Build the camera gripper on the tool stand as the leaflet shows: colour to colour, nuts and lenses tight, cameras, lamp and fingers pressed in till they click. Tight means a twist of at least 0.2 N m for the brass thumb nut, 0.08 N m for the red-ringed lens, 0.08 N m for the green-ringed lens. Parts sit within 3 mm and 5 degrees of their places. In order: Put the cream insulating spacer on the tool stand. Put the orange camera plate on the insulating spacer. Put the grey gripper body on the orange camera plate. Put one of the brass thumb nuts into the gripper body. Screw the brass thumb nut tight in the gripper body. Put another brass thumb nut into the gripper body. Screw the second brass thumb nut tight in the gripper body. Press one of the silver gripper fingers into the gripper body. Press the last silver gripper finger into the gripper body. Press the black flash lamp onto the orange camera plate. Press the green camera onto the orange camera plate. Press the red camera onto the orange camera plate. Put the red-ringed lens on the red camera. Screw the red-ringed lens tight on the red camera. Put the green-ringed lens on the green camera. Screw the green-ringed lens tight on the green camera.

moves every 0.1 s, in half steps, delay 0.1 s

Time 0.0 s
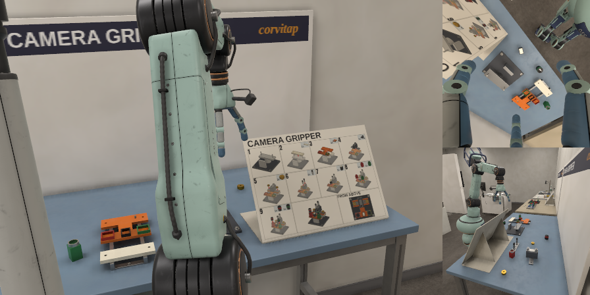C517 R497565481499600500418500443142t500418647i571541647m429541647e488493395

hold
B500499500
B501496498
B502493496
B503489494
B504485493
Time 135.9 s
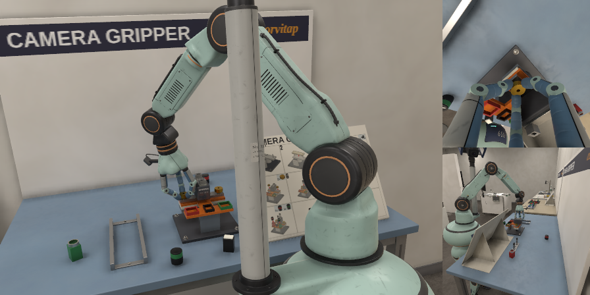C517 R467614511519597512581478554019t500485646i517509645m484510645e511497468

R499498502500512500500
R499498502500512500500
R499500504500512500500
R499500504502512499500i484494492m512490493
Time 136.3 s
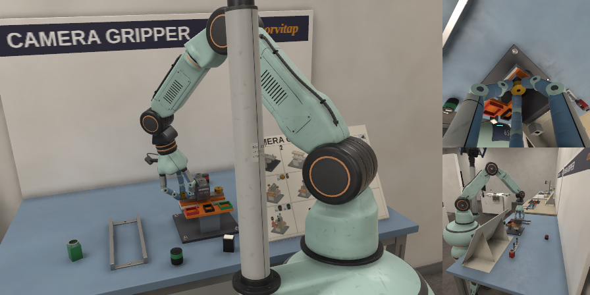C517 R467614511520598510585478547019t500485646i518508645m484511645e510498469

R499498504502512499500
R499500504500512500500m512488492
R499500504500512500500
R501498504500512500500
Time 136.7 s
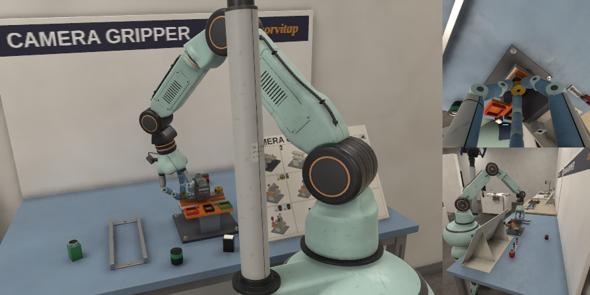C517 R467614511521597509589478540019t500485646i517507645m484511645e510498470

R501500504500512500500i484496493m511487492
R499500504502512499500
R501498502502514499500
R501500502500512500500i485498494m512485491
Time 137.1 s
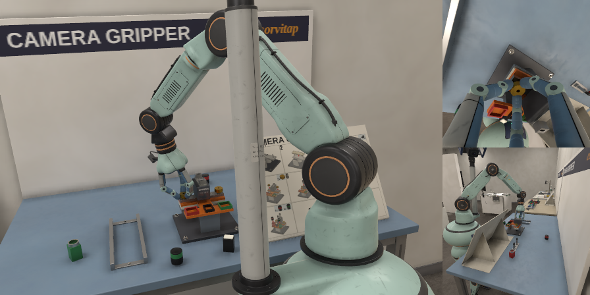C517 R467614512521597507592478532019t500486646i516506644m483512645e510499470

R501500502500512500500
R501498502500512500500i485500494m512484491
R501500502500512500500
R501500502500512500500
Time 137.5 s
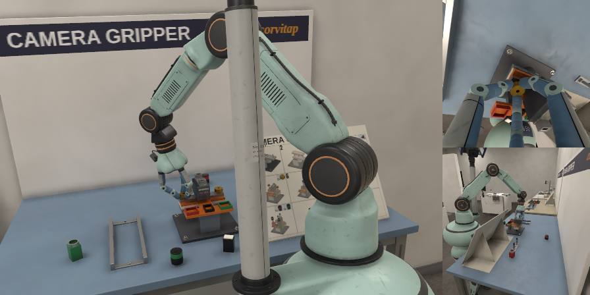C517 R467614512522598505595478524018t500486646i516506644m483512645e510500471

R501500502502514499500i485501494m512482491
R501500502502514499500
R501500502500514500500
R501500502500512500500i485502494m511481490
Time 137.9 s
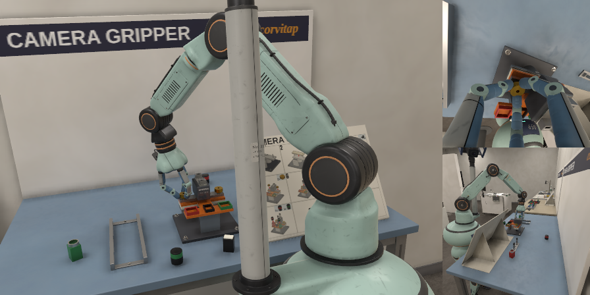C517 R467614512522598503596478515018t500486646i516506644m483512646e509500471

R501500502500512500500
R501500502500512500500
R501500502500512500500i485503494m512481489
R501500502500512500500
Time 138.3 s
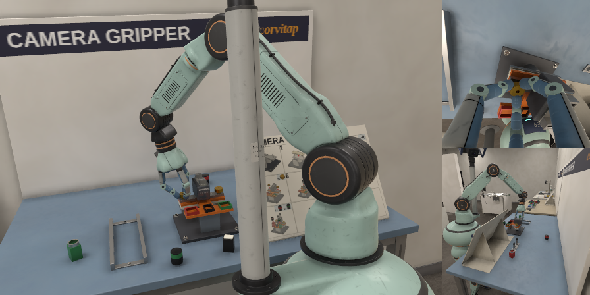C517 R466614512522598501597478507018t500486646i515506644m482511646e509501472

hold
R501500502501504498500
Ri485504495m513480489
hold
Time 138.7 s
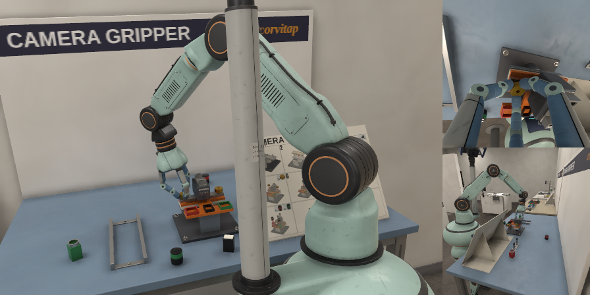C517 R466614512522597500597478503018t500486646i515506644m482511646e509501472

R502500501500502500500t500510495i491499496m512488492
R502500501500500500500t500503499i496501499m503495498
R502500499500496500500t500499500i501501500m499501500
R500500500502492499500t500497500i502502500m497501500
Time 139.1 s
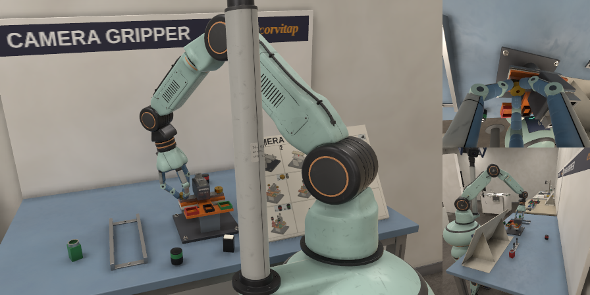C517 R466614512522598500597478504019t500485646i516505644m481511646e509501472

R500500500502490499500t500495500i504503500m496502500
R499500498500486500500t500490500i506506501m494503500
R501500498500480500500i504505502m496502501
R501500498500474500500i503504502m500500501
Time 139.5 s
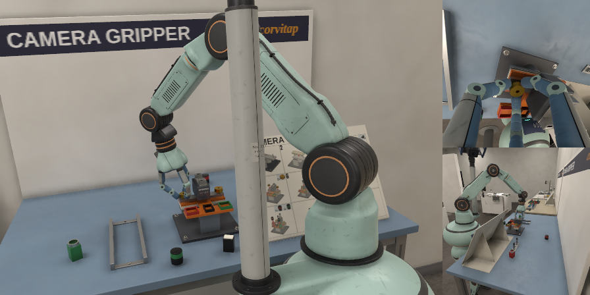C517 R467614512522598503597478513032t500478646i520510645m477514646e510500471

R501500498500468500500
R499500498500466500500
R499500496500466500500t500500501
R501498496500466500500i500501500
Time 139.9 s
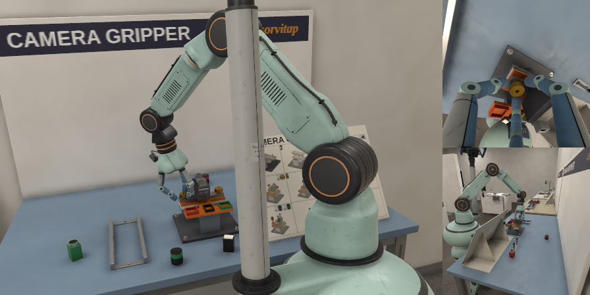C517 R467615512521598508591478536036t500474646i522512646m477513647e510498470

R501498498500468500500
R499500498500480500500
hold
hold
